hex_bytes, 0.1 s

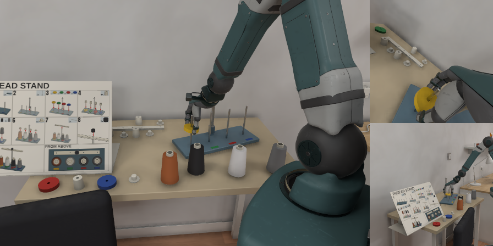R 36 426 846, -17 98 -3, -23 -1 97, 51, tips 14 11 124, 24 77 125, 6 77 125. Base. Camera 1309, 1 44 90, 100 -3 0

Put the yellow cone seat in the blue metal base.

7CD8028967E38628849FD800800800800800800800800800800800800
